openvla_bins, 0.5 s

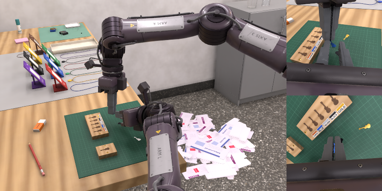R -104 48 998, -4 95 31, 33 -28 90, 2. L -70 59 980, -61 0 80, 79 -15 60, 18. Camera 567, -4 -88 -48

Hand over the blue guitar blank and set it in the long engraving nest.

128 128 128 128 128 128 9 125 126 131 129 128 125 35
